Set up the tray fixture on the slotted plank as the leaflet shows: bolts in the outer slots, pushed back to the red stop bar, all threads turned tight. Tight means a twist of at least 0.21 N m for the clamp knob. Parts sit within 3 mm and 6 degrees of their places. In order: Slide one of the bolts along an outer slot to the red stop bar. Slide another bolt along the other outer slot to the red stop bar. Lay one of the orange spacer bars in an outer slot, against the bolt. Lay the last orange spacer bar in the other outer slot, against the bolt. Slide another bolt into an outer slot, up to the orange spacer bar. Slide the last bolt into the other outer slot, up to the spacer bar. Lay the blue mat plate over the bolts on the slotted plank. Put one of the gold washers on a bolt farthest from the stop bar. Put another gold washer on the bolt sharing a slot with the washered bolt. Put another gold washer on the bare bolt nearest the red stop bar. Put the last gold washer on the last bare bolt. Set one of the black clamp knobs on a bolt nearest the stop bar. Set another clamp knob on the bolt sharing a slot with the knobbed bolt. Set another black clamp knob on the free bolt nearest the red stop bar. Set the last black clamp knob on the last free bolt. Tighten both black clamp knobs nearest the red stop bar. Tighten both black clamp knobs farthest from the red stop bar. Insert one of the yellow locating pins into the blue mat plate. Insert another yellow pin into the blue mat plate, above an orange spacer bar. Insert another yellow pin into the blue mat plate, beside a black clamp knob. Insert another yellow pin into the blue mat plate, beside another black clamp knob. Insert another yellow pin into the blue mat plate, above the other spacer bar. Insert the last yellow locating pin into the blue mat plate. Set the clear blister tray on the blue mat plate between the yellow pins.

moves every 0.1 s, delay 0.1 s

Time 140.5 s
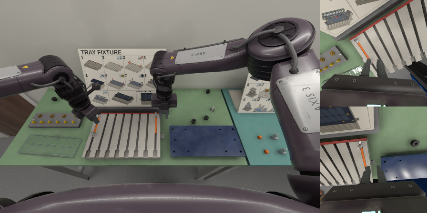C554 R507639334500597475600500501018e560536310 L427635326500600500583500444018e383542272 E500554

R534500511503486500500
R547500516504481501500
R554499519505477502500e527498497
R556499520505475502500e532503496
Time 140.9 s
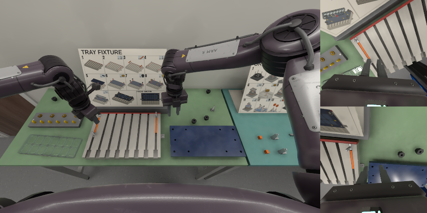C554 R526639342505598482596500528032e570532309 L427635326500600500583500444018e383542272 E500554

R555500520505475502500e532505495
R555500520505475502500e533507493
R554499520504475502500e532506491
R555500519504475503500e530507490
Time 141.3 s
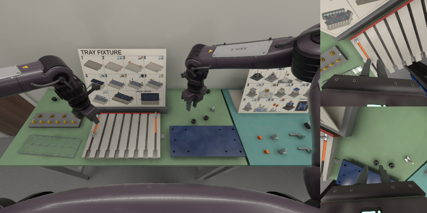C554 R549639351507599491578501562032e585534305 L426635326500600500583500444018e383542272 E500554

R554500520504475504500e529508489
R554501519503475504500e527513489
R552502519503475504500e521514491
R544511515503476503500e512514495
